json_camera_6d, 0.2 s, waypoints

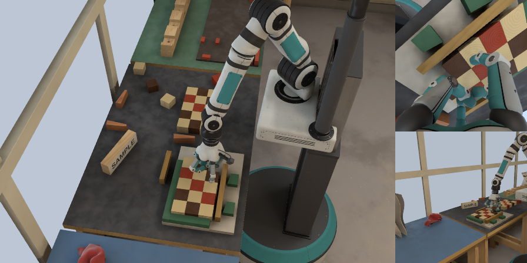R 45 155 1700, -2 79 61, -99 -11 12, 39, tips 0 28 100, 39 -12 146, 16 22 109, -16 22 109, -38 -13 145. Base. Camera 1467, -1 -66 -76
{"arm": {"position": [0.045, 0.155, 1.700], "rotation": [-0.161, 0.601, -0.783, -0.987, -0.114, 0.116], "gripper": 0.039, "thumb": [0.000, 0.028, 0.100], "index": [0.039, -0.012, 0.146], "middle": [0.016, 0.022, 0.109], "ring": [-0.016, 0.022, 0.109], "little": [-0.038, -0.013, 0.145]}, "base": [0.000, 0.000, 0.000]}

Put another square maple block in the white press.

{"arm": {"position": [0.039, 0.130, 1.703], "rotation": [-0.180, 0.685, -0.706, -0.984, -0.129, 0.125], "gripper": 0.039, "thumb": [0.000, 0.028, 0.100], "index": [0.038, -0.013, 0.147], "middle": [0.016, 0.022, 0.109], "ring": [-0.016, 0.022, 0.109], "little": [-0.038, -0.013, 0.146]}, "base": [0.000, 0.000, 0.000]}
